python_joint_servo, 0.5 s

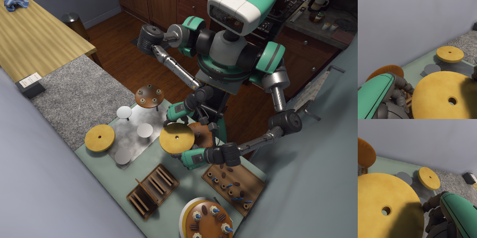R joints 120 15 -105 96 82 -104 126, 491 -37 217, 3 -1 -100, 62 -79 3, 56, tips 12 -1 124, 13 97 125, 6 43 73, -10 40 65, -21 40 58. L joints 80 36 -61 77 102 -66 10, 577 53 217, -31 -46 -83, -82 57 -1, 57, tips 12 2 125, 12 -97 125, 6 -43 72, -10 -41 64, -21 -39 58. Torso joints 276. Base. Camera 790 142 887, -44 -24 -87, -50 87 1
right.servo_j([2.098, 0.265, -1.827, 1.673, 1.438, -1.811, 2.207])
right.gripper.move(0.056)
right.move_thumb(0.012, -0.001, 0.124)
right.move_index(0.013, 0.097, 0.125)
right.move_middle(0.006, 0.043, 0.073)
right.move_ring(-0.010, 0.040, 0.065)
right.move_little(-0.021, 0.040, 0.058)
left.servo_j([1.398, 0.629, -1.058, 1.341, 1.777, -1.157, 0.166])
left.gripper.move(0.057)
left.move_thumb(0.012, 0.002, 0.125)
left.move_index(0.012, -0.097, 0.125)
left.move_middle(0.006, -0.043, 0.072)
left.move_ring(-0.010, -0.041, 0.064)
left.move_little(-0.021, -0.039, 0.058)
torso.move(0.276)
base.move(0.000, 0.000, 0.000)

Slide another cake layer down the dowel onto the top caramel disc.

right.servo_j([2.126, 0.040, -1.798, 1.601, 1.666, -1.924, 2.538])
right.gripper.move(0.055)
right.move_thumb(0.015, -0.001, 0.124)
right.move_index(0.015, 0.094, 0.126)
right.move_ring(-0.010, 0.040, 0.064)
left.servo_j([1.339, 0.742, -0.996, 1.430, 1.930, -1.311, -0.043])
left.gripper.move(0.056)
left.move_thumb(0.015, 0.001, 0.125)
left.move_index(0.015, -0.095, 0.126)
left.move_little(-0.021, -0.039, 0.059)
